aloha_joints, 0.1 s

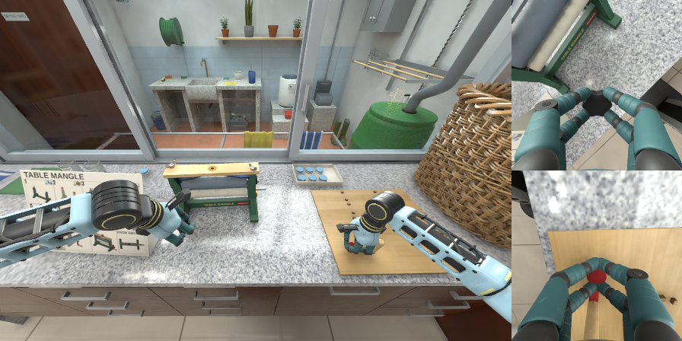R joints 17 62 -28 108 62 -89 30, 416 -344 49, 1 1 -100, 100 -2 1, 0, tips 20 -1 129, 19 5 130, -19 6 129, -19 -6 130. L joints 78 76 -82 139 70 -72 105, 414 203 192, 37 -15 -91, -74 -65 -19, 16, tips 19 16 130, 19 -16 130, -19 -17 131, -19 18 131. Torso joints 843. Base. Camera 138 -2 633, 76 -1 -65, -2 -100 0
[1.364, 1.318, -1.425, 2.418, 1.213, -1.260, 1.826, 0.14, 0.019, 0.016, 0.130, 0.019, -0.016, 0.130, -0.019, -0.017, 0.131, -0.019, 0.018, 0.131, 0.292, 1.081, -0.493, 1.889, 1.077, -1.561, 0.529, 0.00, 0.020, -0.001, 0.129, 0.019, 0.005, 0.130, -0.019, 0.006, 0.129, -0.019, -0.006, 0.130, 0.843, 0.000, 0.000, 0.000]

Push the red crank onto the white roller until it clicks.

[1.364, 1.319, -1.425, 2.420, 1.214, -1.259, 1.826, 0.00, 0.017, -0.013, 0.115, 0.023, 0.027, 0.095, -0.015, 0.030, 0.093, -0.015, -0.029, 0.092, 0.299, 1.115, -0.439, 2.010, 1.127, -1.596, 0.605, 0.00, 0.019, 0.008, 0.124, 0.019, -0.011, 0.121, -0.019, -0.009, 0.122, -0.019, 0.009, 0.122, 0.843, 0.000, 0.000, 0.000]
